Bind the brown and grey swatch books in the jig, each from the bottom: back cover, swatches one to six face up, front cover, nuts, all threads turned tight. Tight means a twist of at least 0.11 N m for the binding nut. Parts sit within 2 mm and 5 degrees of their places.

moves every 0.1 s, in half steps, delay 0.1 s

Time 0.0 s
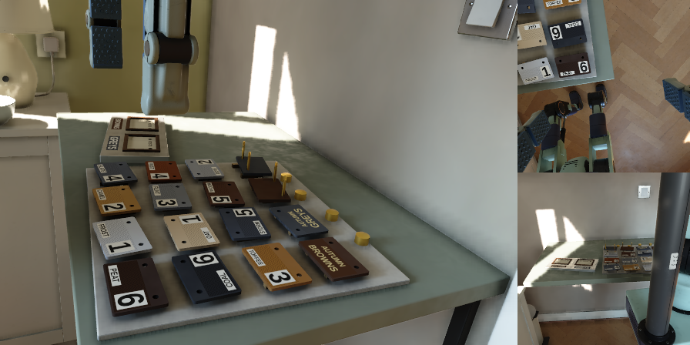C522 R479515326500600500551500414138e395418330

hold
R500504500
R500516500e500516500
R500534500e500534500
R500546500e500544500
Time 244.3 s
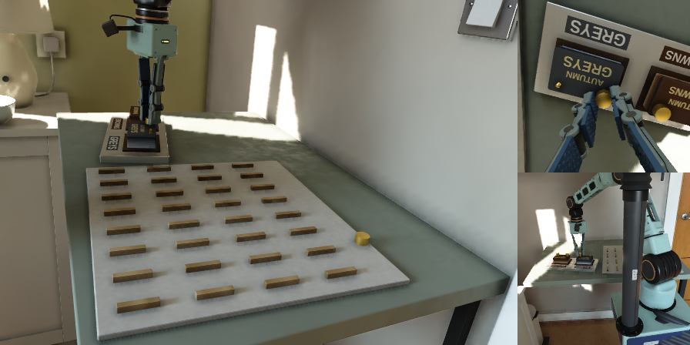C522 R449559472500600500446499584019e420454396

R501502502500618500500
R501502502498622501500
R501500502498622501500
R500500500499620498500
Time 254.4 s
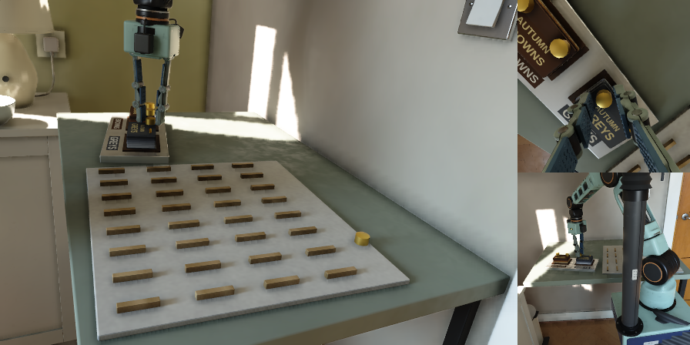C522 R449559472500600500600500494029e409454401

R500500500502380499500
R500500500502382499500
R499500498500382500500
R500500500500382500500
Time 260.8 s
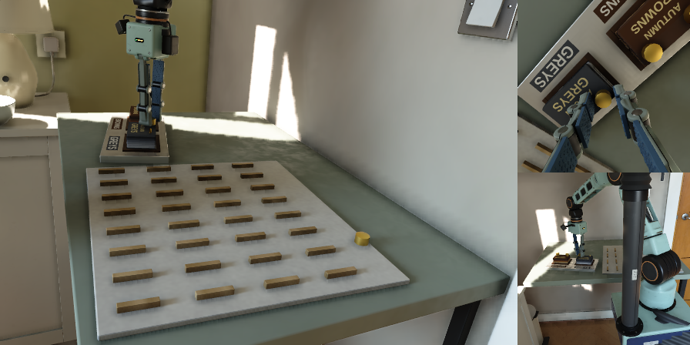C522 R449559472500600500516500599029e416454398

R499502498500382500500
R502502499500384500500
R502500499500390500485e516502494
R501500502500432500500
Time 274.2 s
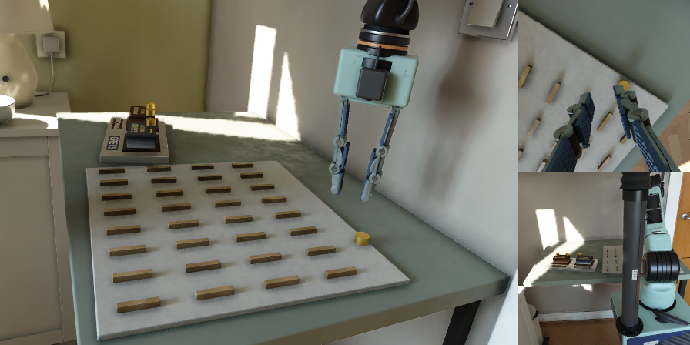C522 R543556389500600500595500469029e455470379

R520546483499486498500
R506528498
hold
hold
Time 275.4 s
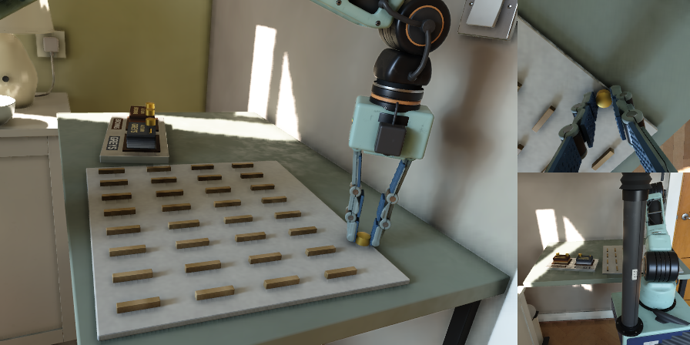C522 R547570385500600500598500478020e462478376

R500498500
R498480501500500500493
R494456505500496500504
R477436517500486500500
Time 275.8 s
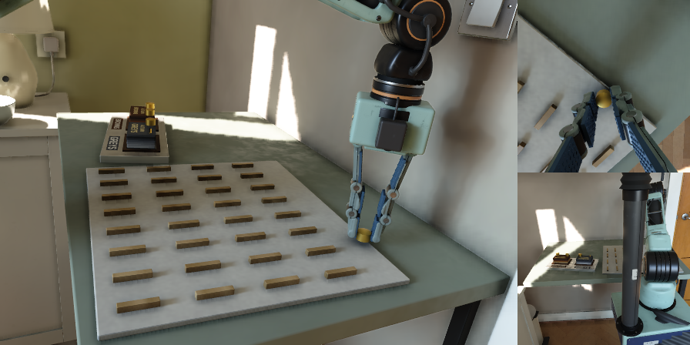C522 R547565386500600500598500479020e460477376

R456428532500472500500
R434446548500456500500
R420470560500440500500
R414490562500430503500
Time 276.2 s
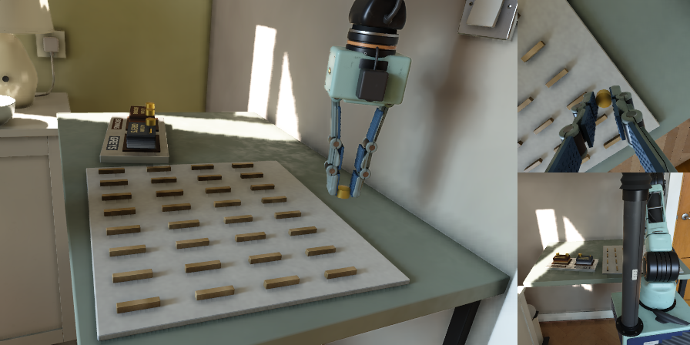C522 R536554394501600500600499505020e452467377

R414498562500424503500
R412500564500422500500
R411500565500422500500
R414500565501422502500
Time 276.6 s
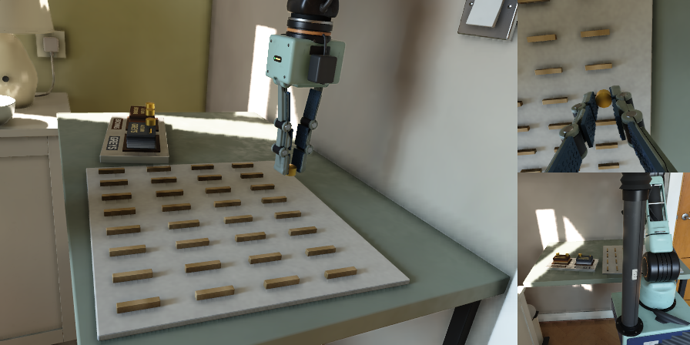C522 R517554408501600500581499559020e439457377

R415502564501420502500e457478505
R412500564500420500500e457480505
R411498565500422500500
R412498564500422503500
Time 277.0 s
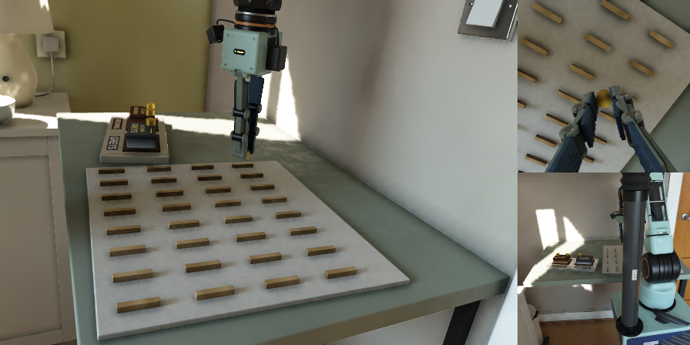C522 R496554424501600500526500596020e427450378

R414500565500422503500
R415502564500422500500
R414500565501422502500
R414500562501424502500
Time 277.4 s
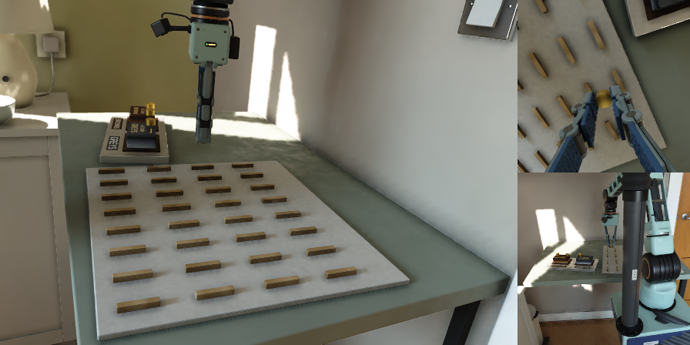C522 R477554439500600500467500594020e422448379

R414502562501428502500
R414502562500440500500
R420500560500456500500
R438502547500474503500
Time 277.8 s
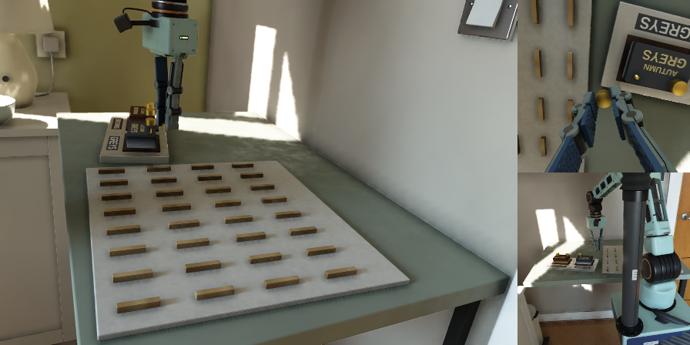C522 R460554451500600500431500572020e419448381

R456504535500488503500
R477506519501496502500
R494506505
hold
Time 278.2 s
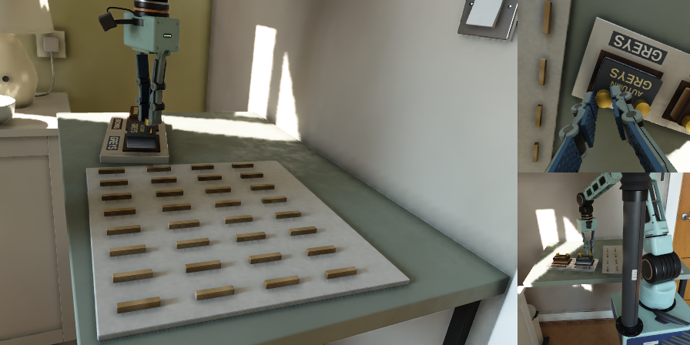C522 R452555458500600500425500566020e419449384

R502504499
R500504500
hold
hold
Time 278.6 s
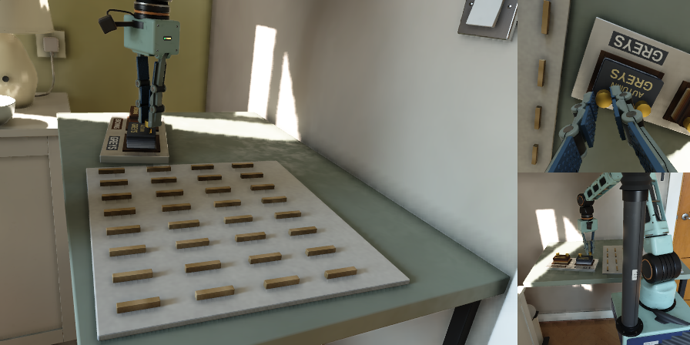C522 R452556458499600500425499566020e419449384

hold
R500502500
hold
R500506500
R500508500
R500512500
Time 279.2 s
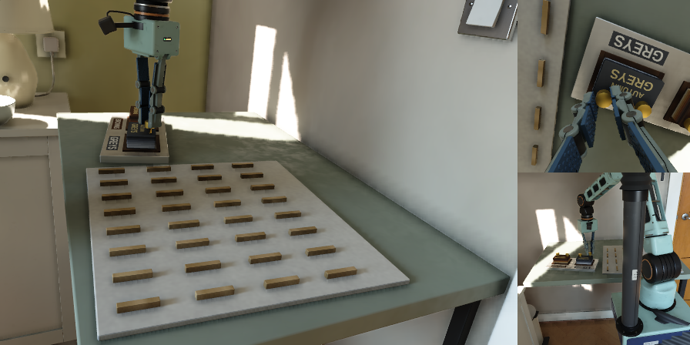C522 R452556458499600500425499566020e419449384

R500512500
R498510501
hold
R500500500
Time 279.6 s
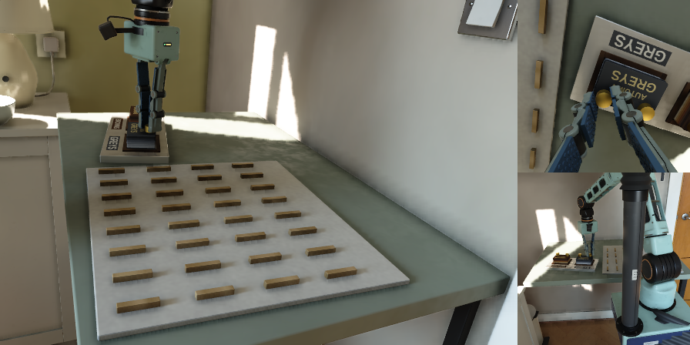C522 R452558458499600500425499566020e420450385

hold
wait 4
R500500500500550500500
R498502501499600498500
R498502501499618498500
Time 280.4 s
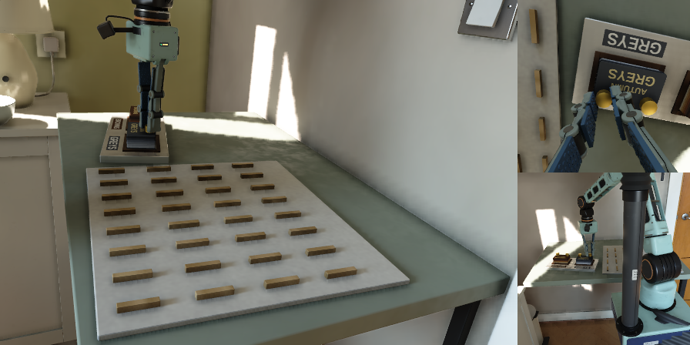C522 R452558458500600500444499583020e419449385

R498502501500618500500
R500502503500620500500
R500502503498618501500
R501502502498618501500
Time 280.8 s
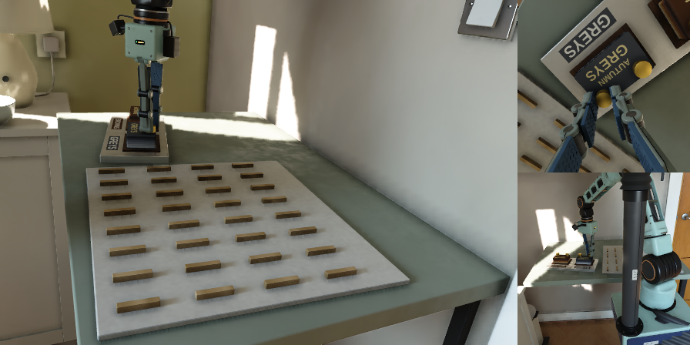C522 R452558458500600500540500592020e415449388

R501502502500620500500
R501502502500618500500
R501502502500618500500e480500514
R501502502497618500500
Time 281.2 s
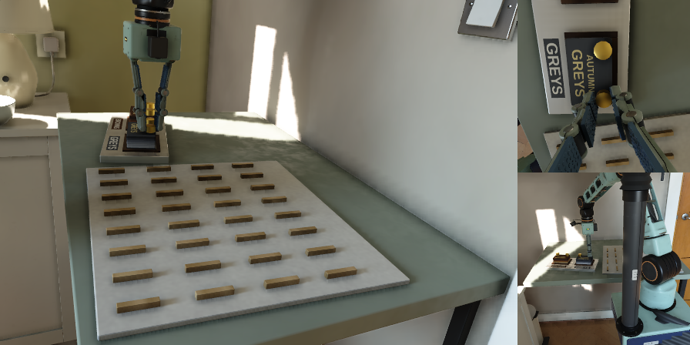C522 R453559458499600500593501537020e413449389

R501502502497620500500
R502502499500618500500
R502502499500618500500
R502502499500618500500
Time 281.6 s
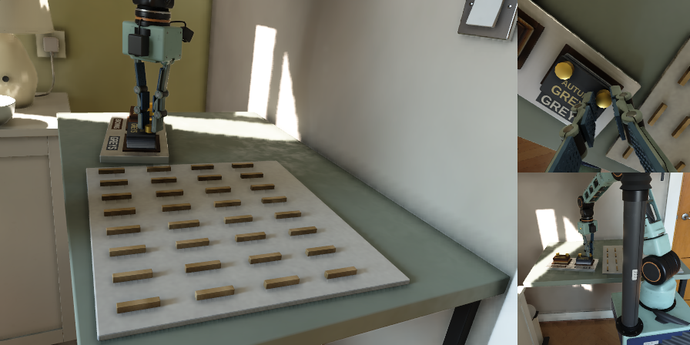C522 R453559458499600500586501449020e409449392

R502502499497618500500
R502502499497618500500
R502502499498620501500
R500502497500618500500e478504514
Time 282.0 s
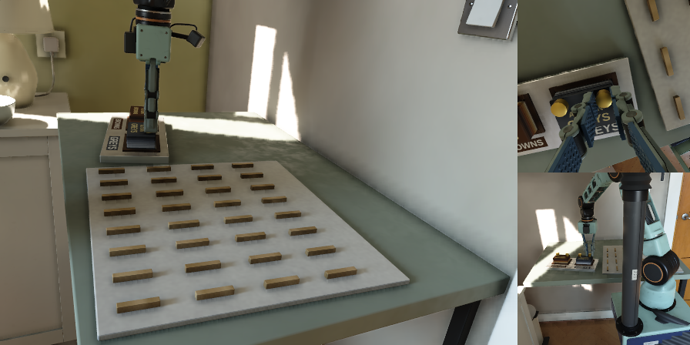C522 R453559458499600500514500401020e406449394

R500502497497618500500
R500502497497618500500
R500502497497620500500
R500502497497620500500
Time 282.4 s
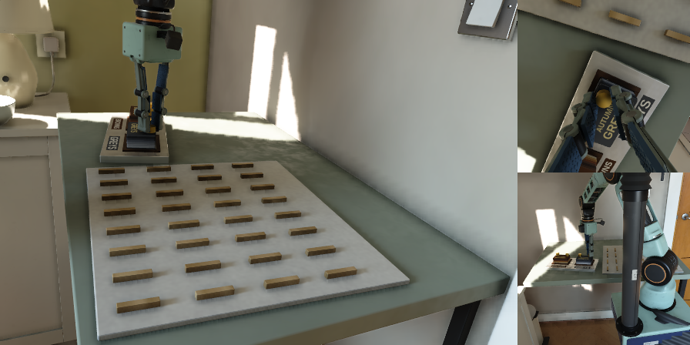C522 R453559458499600500431500427020e401450397

R499502498497610500510
R499502498497570500509
R500502500500524500500
R501500502
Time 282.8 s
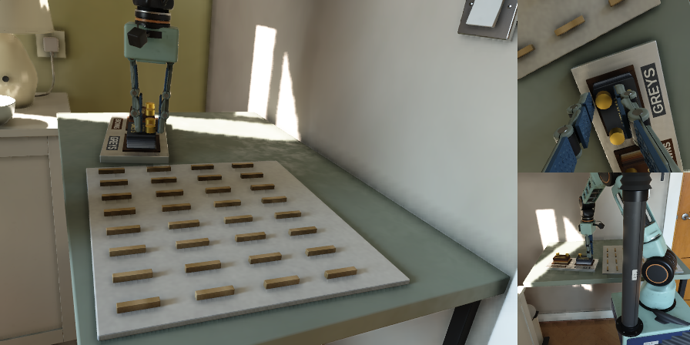C522 R453559457500600500401500483029e398451399

R501498502500490500500
R500498500500448500500
R500500500500406500500
R503498500502386499500
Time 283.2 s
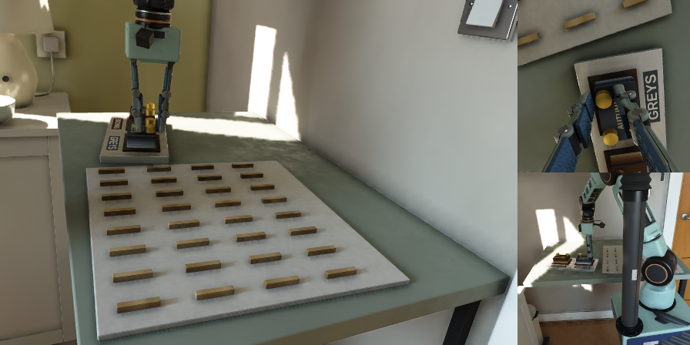C522 R453559457499600500414499448029e400451398

R501500502503382500500
R500500500501382502500
R500500500500382500500
R501498502502382499500
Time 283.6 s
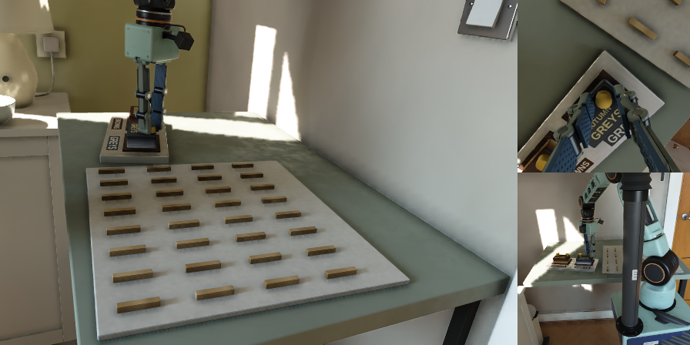C522 R453559457499600500476499403029e403450396

R500498503503382500500
R498500501501380502500e510498494
R498500501500382500500
R498500501502382499500
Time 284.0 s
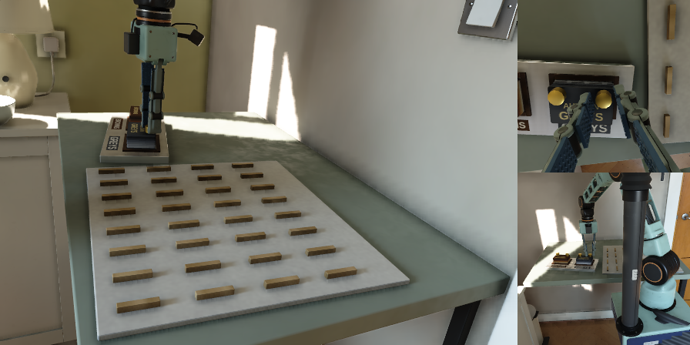C522 R453559458499600500561500421029e407449393

R501500502502382499500
R500500500500380500500
R498500501500380500500
R500500500500384500500
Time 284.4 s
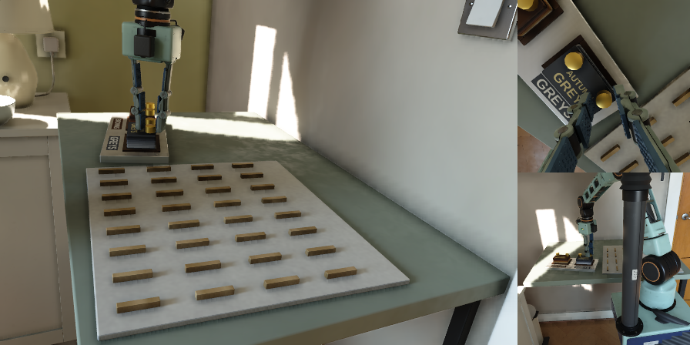C522 R453559458500600500600500510029e411449391

R500500500501382502500
R500500500501380502500
R499500498500382500500
R497500500500382500500
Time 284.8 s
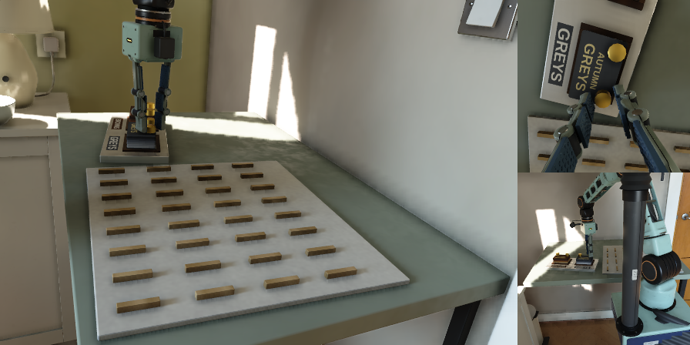C522 R453559458499600500564500577029e414449389

R499502498500380500500
R500502497501380502500
R500500497501382502500
R502500499500382500500
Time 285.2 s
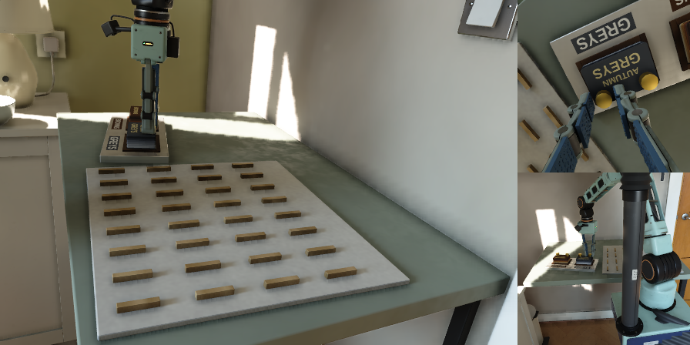C522 R452559458499600500469500595029e418449386

R500500500500388500485
R500500500501432502500e505500496
R500500500500476500500
hold
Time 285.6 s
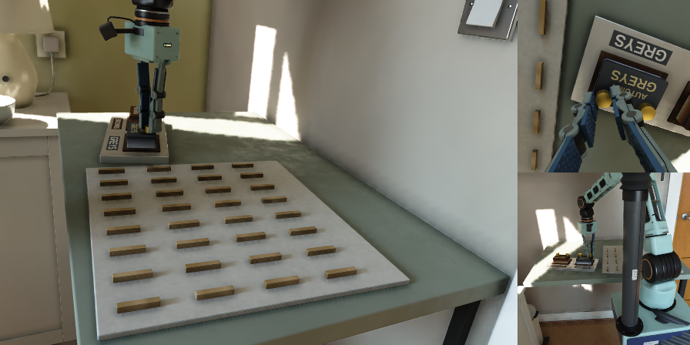C522 R453559458499600500425500566020e420450385

R500500500500508500500
R500500500500552500494
R498502501500596500500
R498500501500614500500
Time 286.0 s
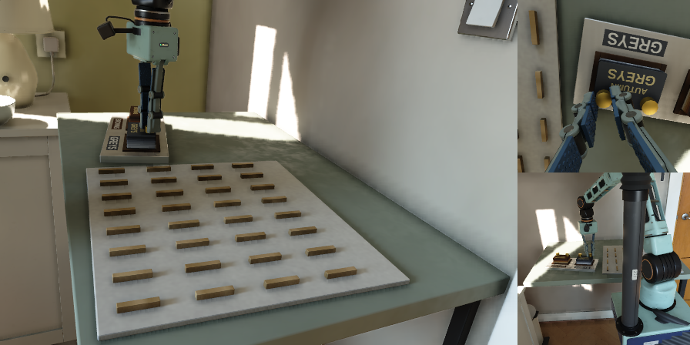C522 R453559458499600500445500583019e419450386

R498500501500616500500
R500500503500618500500
R501500502499620498500
R501500502499620498500
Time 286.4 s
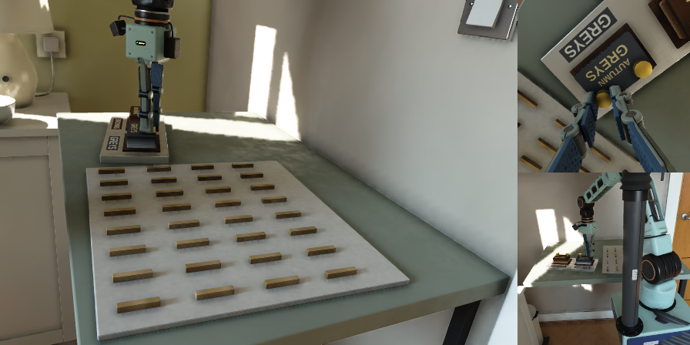C522 R452559458499600500530500595019e416449387

R501500502500618500500
R501500502500620500500
R501500502500620500500
R500500500498618501500e479502512
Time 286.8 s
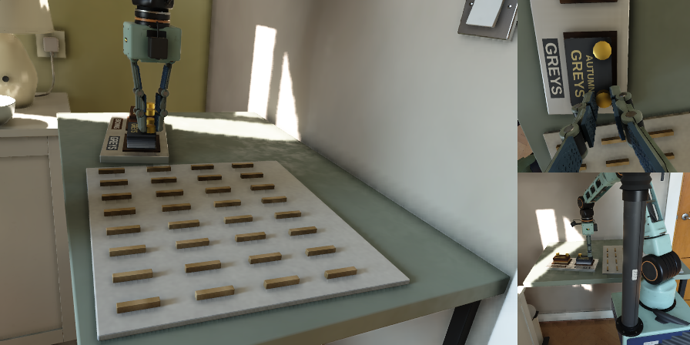C522 R453559458500600500593500536019e413449389

R502500499498618501500
R502500499497618500500
R502500499497620500500
R502502499500618500500
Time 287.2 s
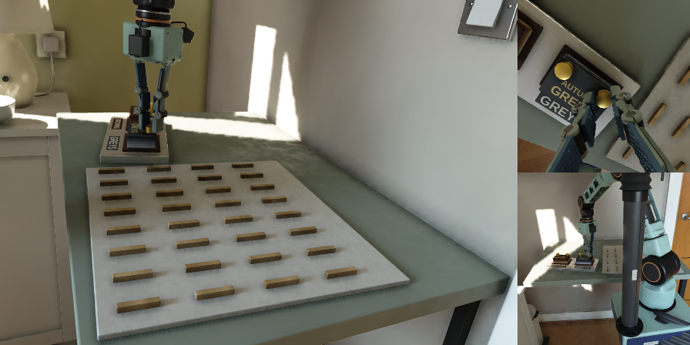C522 R453559458499600500580500440019e408449393

R502502499500618500500
R500502497498620501500
R500502497497618500500
R500502497497618500500
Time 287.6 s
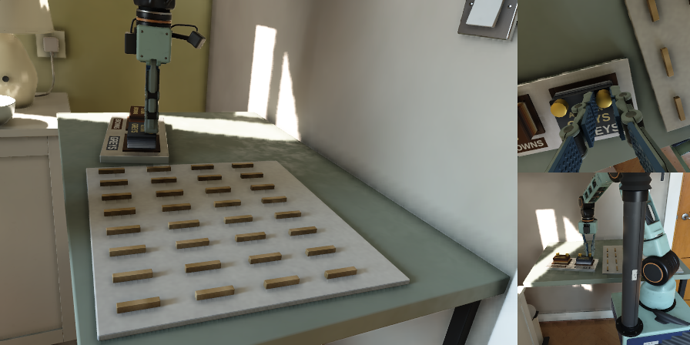C522 R453559458499600500514500401019e406450394

R500502497497620500500e476504515
R500502497497618500500
R500502497497620500500
R499502498498618501500
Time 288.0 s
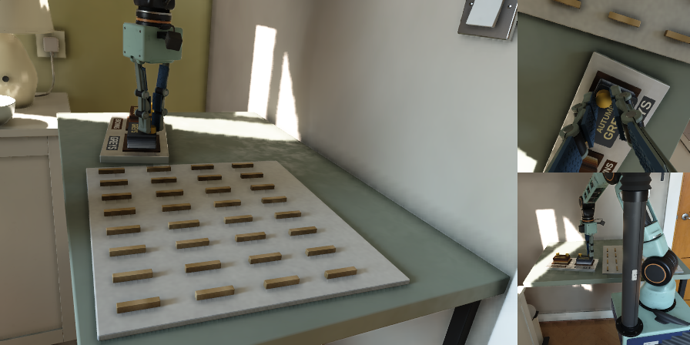C522 R453559457499600500432500427019e401450397

R499502498497612500510
R499502498497570500500
hold
hold
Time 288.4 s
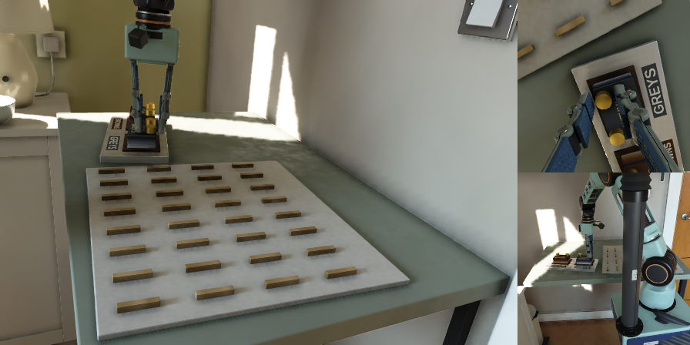C522 R453559457499600500401499483030e398451399

R500498500500500500500
hold
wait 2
R501500502502450499500
R501500502502400499500
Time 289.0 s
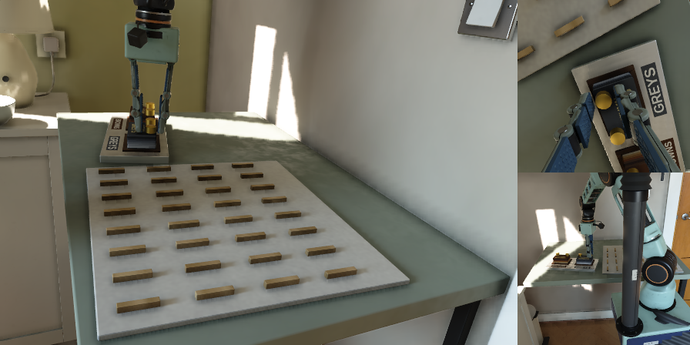C522 R453559457499600500401499483029e398451399

R501498502503382500500
R500500500501382502500
R500500500500380500500
R501500502502380499500
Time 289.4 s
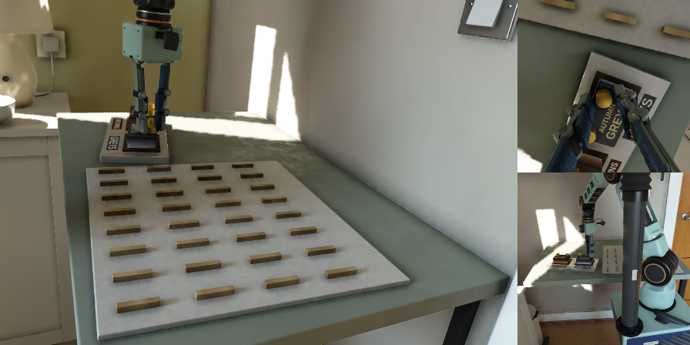C522 R453559457499600500454499411029e403450396

R501498502502380499500
R500500500500382500500e510498494
R498500501501382502500
R498500501501380502500
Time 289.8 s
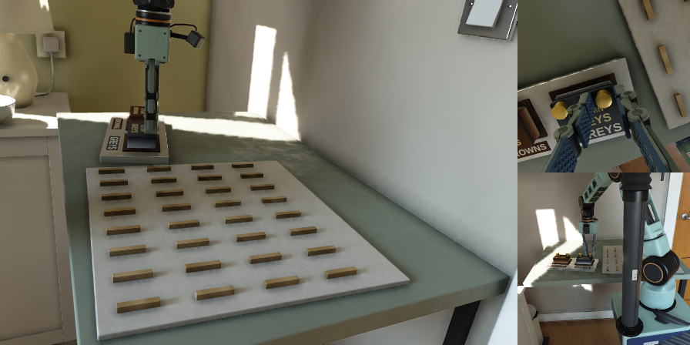C522 R453559458500600500531500405029e406449394

R501500502500380500500
R500500503502380499500
R498500501502382499500
R499500498500382500500
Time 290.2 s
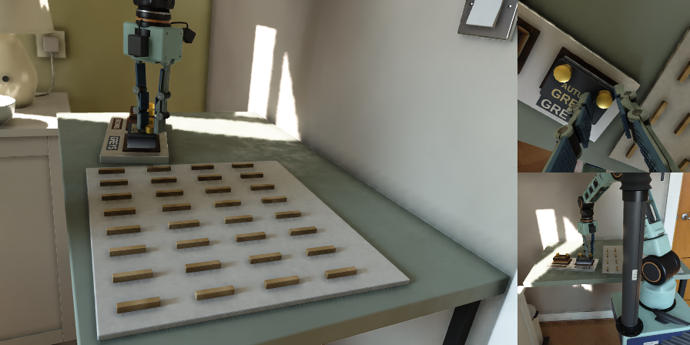C522 R453559458500600500597500476029e410449391

R500500500500382500500
R500500500501380502500
R499500498501382502500
R499500498500382500500
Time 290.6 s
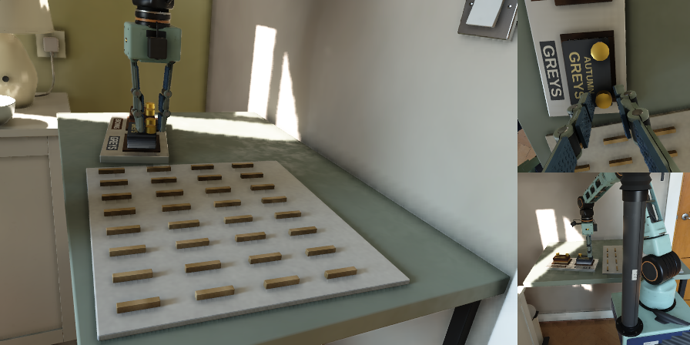C522 R453559458499600500585500552030e413449389

R500500500500380500500
R500500500500380500500
R499500498500382500500
R499502498501384502500
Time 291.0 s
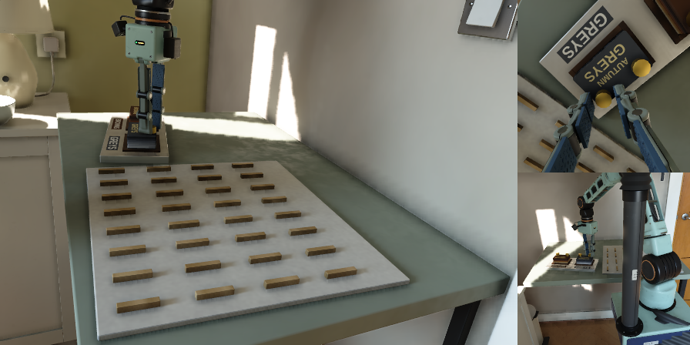C522 R453559458500600500512500599029e417449387

R500502497501382502500e512500492
R502500499500390500485
R500500500500432500500
R500500500500476500500
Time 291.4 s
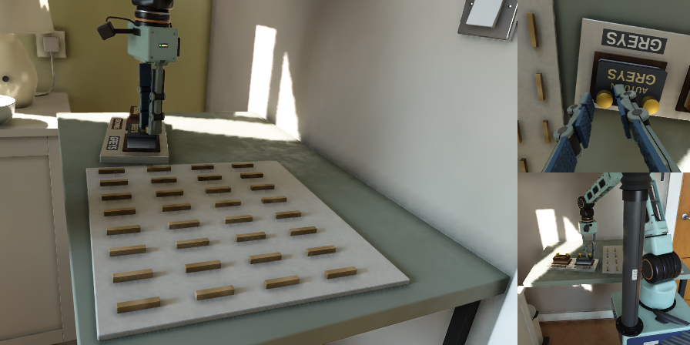C522 R452559458500600500428500569023e420450385

hold
R500500500500508500500
R500502500500550500493
R500502500500596500504
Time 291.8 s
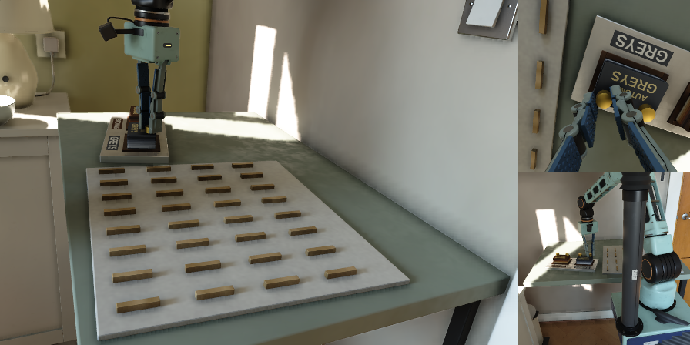C522 R453559458500600500426500567020e420450385

R500502500500616500500
R500502500500618500500
R501502502499618498500
R501502502499618498500
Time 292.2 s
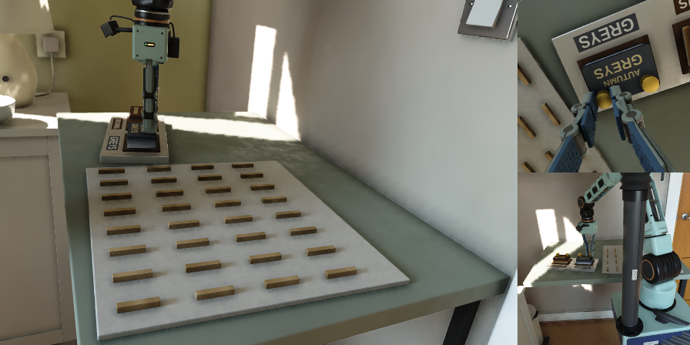C522 R453559458499600500496500600020e417449387

R501500502500618500500
R501500502500618500500
R501500502500620500500
R501500502498620501500e480502514
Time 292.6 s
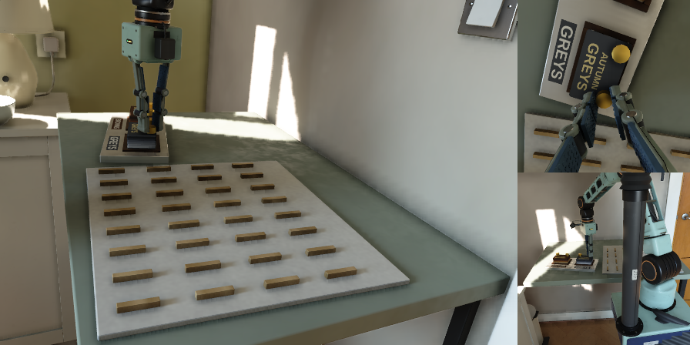C522 R453559458500600500576500565020e414449389

R502500499498620501500
R502502499499618498500
R502502499499618498500
R502502499498618501500
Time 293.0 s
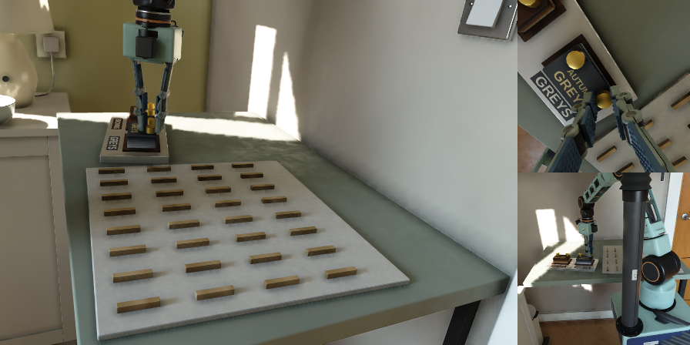C522 R453559458500600500598500481020e410449391

R502502499498620501500
R500502500498618501500
R499502498498620501500
R499502498497618500500e478502514
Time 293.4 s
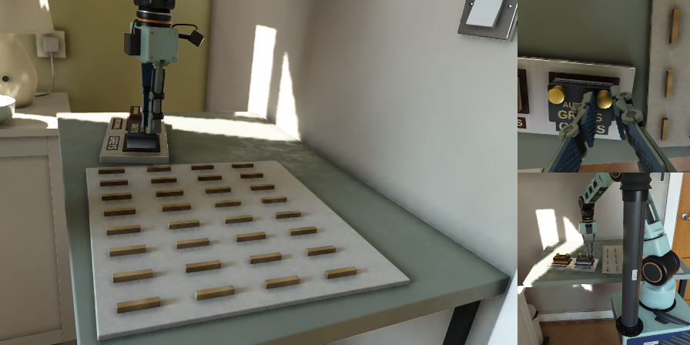C522 R453559458499600500546500411020e407449394

R499502498497620500500
R499502498497618500500
R499502498498618501500
R499502498497618500500
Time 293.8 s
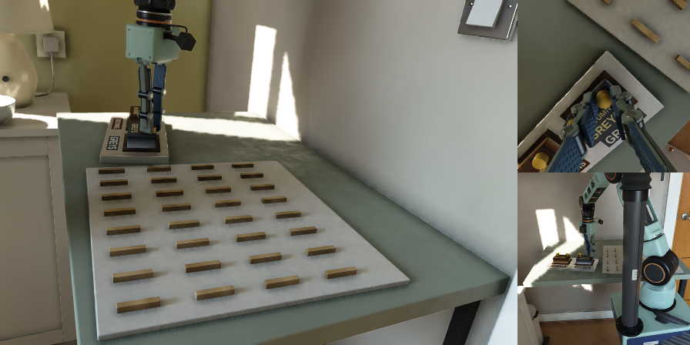C522 R453559457499600500450500414020e402450397

R500502500497620500500
R498502501497612500510e476508518
R500502500500568500509
R500502500500524500500
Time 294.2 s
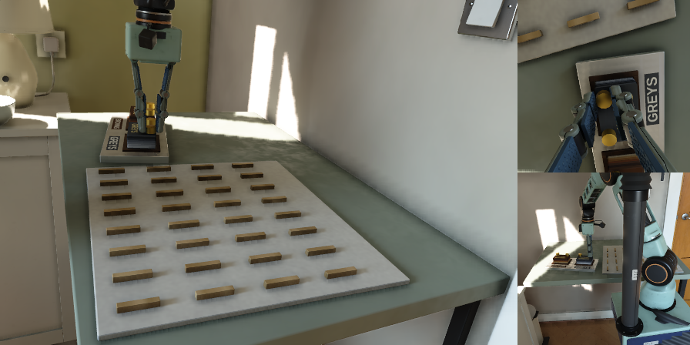C522 R453559457499600500404499473021e398451399

hold
R501500502500492500500
R501498502500450500500
R500498500502404499500
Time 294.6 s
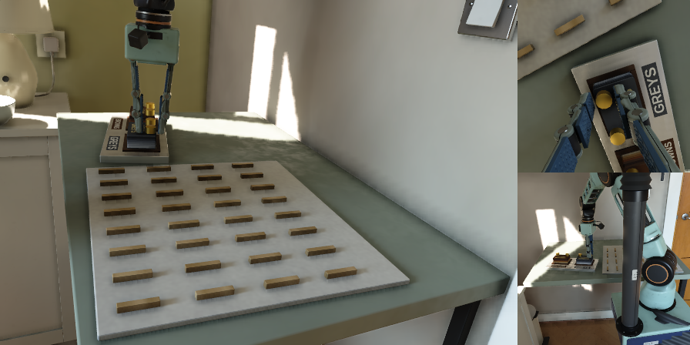C522 R453559457499600500402499481029e398451400

R500498500502384499500
R500500500502382499500
R501500502501382502500
R500500500501380502500
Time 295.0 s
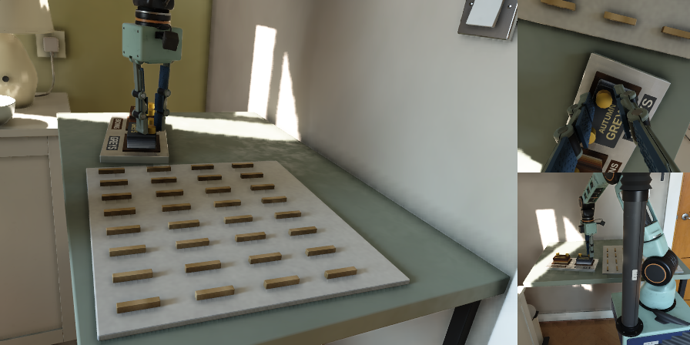C522 R453559457500600500444500417029e402450396

R501500502502382499500
R498500501502382499500
R498500501500382500500
R501500502500382500500
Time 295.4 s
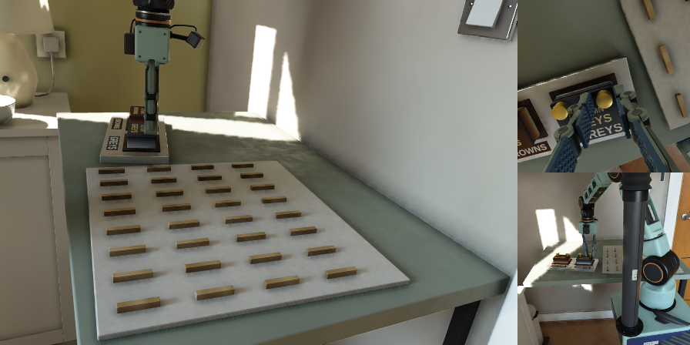C522 R453559458500600500531500405029e406449394

R501500502500380500500
R498500501501380502500
R498500501501382502500
R500498500502380499500e509498492
